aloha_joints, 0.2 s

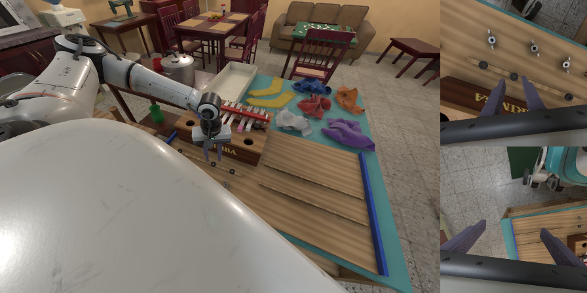R joints 6 135 27 105 -37 102 -150, 304 -319 496, 0 0 -100, 0 100 0, 128. L joints 92 67 -116 120 -102 69 -77, 364 302 78, 0 0 -100, -74 67 0, 38. Torso joints 387. Base. Head 42 52. Camera 126 50 589, 46 41 -78, 67 -74 0
[1.613, 1.169, -2.028, 2.097, -1.779, 1.202, -1.341, 0.30, 0.097, 2.360, 0.464, 1.832, -0.640, 1.776, -2.618, 1.00, 0.387, 0.000, 0.000, 0.000, 0.732, 0.901]

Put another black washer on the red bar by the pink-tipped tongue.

[1.586, 1.163, -2.030, 2.080, -1.797, 1.182, -1.343, 0.30, 0.095, 2.370, 0.471, 1.810, -0.632, 1.791, -2.626, 1.00, 0.380, 0.000, 0.000, 0.000, 0.730, 0.901]
